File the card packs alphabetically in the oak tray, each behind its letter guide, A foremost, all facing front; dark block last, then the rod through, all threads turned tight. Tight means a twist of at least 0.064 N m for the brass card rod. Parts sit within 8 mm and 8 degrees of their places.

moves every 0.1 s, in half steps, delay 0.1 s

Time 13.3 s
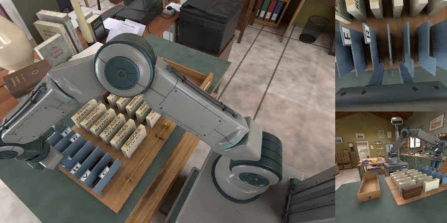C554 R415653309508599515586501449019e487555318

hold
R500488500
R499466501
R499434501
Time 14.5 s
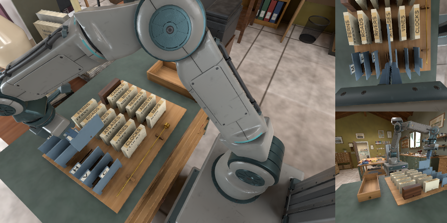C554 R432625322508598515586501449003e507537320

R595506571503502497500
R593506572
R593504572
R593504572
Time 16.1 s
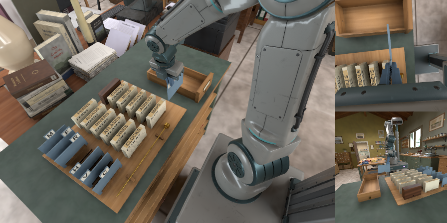C554 R508631383512597519585500447003e548521320

R592520571
R589522568504502499500
R586522568
R574518557e522510536
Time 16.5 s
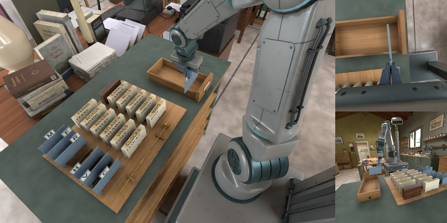C554 R526635398513597521585501447003e552522326

R555512542501500499500e520510531
R531506525
R512502510
hold
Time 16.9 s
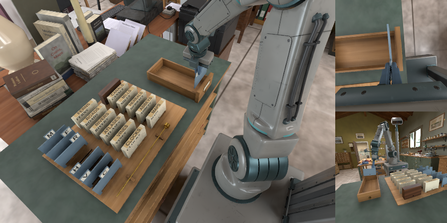C554 R536638406513597522585500447003e556524332

hold
hold
R506502492503500500500
R512506484503498500500
R511514482503498500500
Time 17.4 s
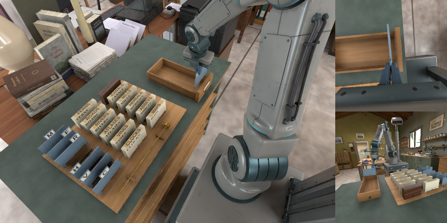C554 R537638405513597522585501447003e556524331

R503522489
R496526493
R496526496
R500528500497500503500
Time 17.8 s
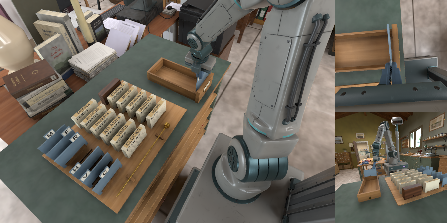C554 R538642403513596524585501448003e555524331

R503534506491500505500
R505540506487500506500
R508540503487500504500
R508528500492500500500
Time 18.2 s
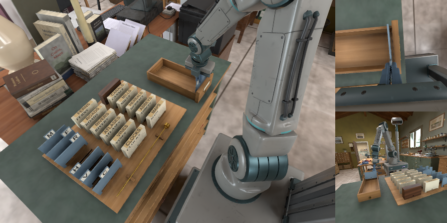C554 R538649403510598519585501447003e556527338

R507514499
R504504499
R503500497503500503500
R501500499508500512500
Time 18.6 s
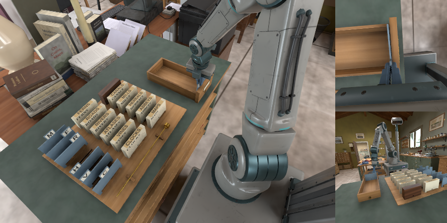C554 R540653403511598515585499447003e556529342

R501502499512500519500
R503504500512500519500
R500506500511500515500
R499504501505500509500
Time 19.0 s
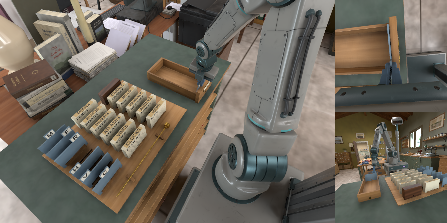C554 R540653403500598521585511448003e560527340

hold
R499504501
hold
R499504501500500500519
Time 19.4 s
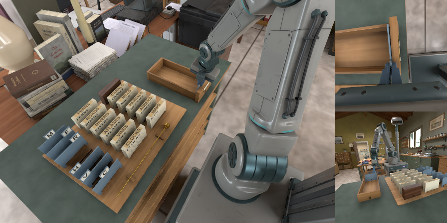C554 R540653403497597523584515448003e562527339

hold
hold
hold
R500496500
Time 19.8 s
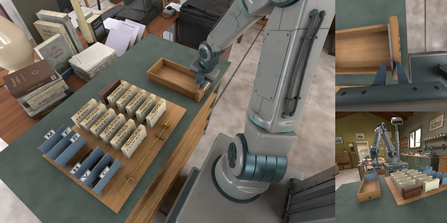C554 R540654403497597523584515448022e561527340

R500478500
R494458497
R474448486497500500500
R446452476494498500500
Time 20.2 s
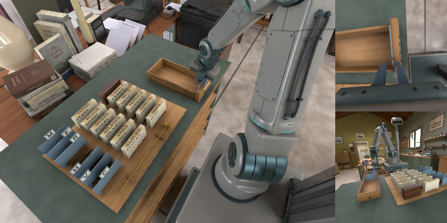C554 R540650403497597524584515448022e562526336

R419470465492498500500
R406490459489498499522
R399502457487498498500
R397506456487498498500
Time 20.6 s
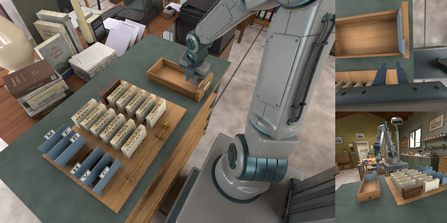C554 R525643396497598518585512448029e558524331

R397506456489498499500
R397504456489500499500
R399504454489500499500
R399504454489498499500
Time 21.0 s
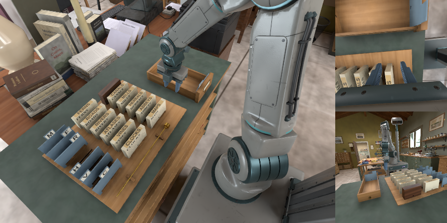C554 R504644387498599510585507448044e550526335

R403504459490498498500
R411504462490498498500
R431504469492498500500
R453502478
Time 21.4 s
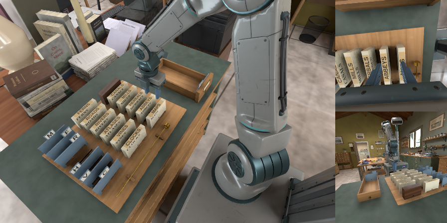C554 R484645378500600503586502449044e540529339

R478500491
R492500497
R500500500
hold
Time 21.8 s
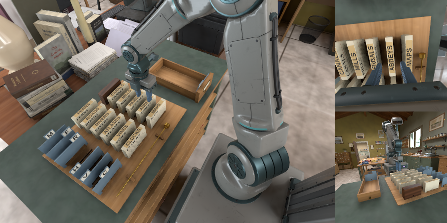C554 R478645375499600501586501449044e537531340

R500502500
R501520501
R500540503499500499500
R500556503
R500562503
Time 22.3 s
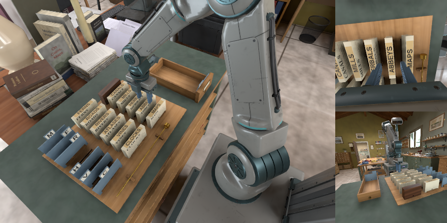C554 R478649375499600500586501449044e536532343

R501556501
R501542501
R500522500
hold
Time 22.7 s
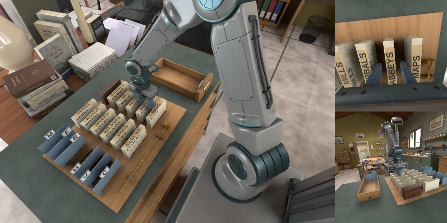C554 R478660375500600500586500449044e531537348

hold
R500500500500500500460
R500500500500500500460
R500500500500500500470
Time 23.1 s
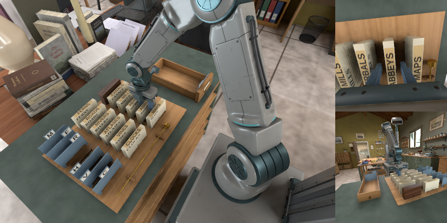C554 R478661375500600500586500449030e531538348

hold
R500496500
R500480500
R503460503
R516444523501500499500
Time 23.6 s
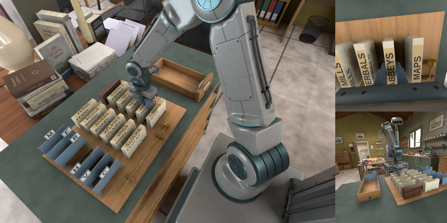C554 R478660375500600500586500449020e532537348

R530440548
R544450571504502499500
R553466582506502497500
R559474585506502497500
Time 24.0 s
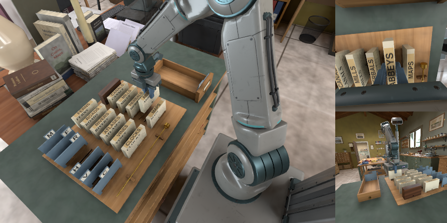C554 R483649384500600502586500449020e538533345

R564478582506502497500
R575484573
R585490560504500499500
R593498548503500497500
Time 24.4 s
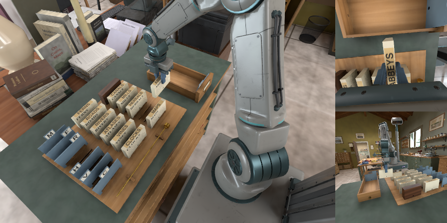C554 R496644401502600505585501448020e545533348

R597502538
R600504533501502499500
R601504530503502500500
R596506528
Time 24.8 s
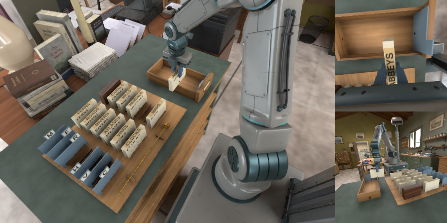C554 R516645410503600507585501447020e553533348

R588506525501500499500
R567504520
R545502513501500499500
R521500505
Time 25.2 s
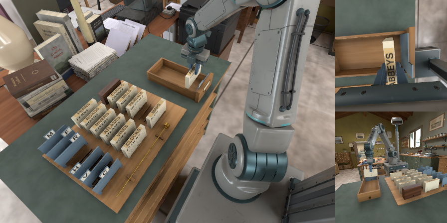C554 R534646416504600508585501447020e561532349

hold
hold
hold
hold
R497508497
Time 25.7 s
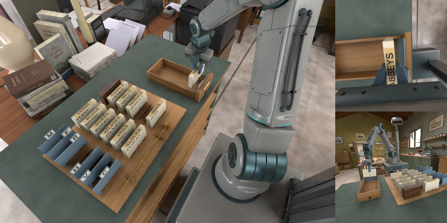C554 R537646416504600508585501447020e562532349

R495518494
R493524493
R495524494
R499530499497500503500
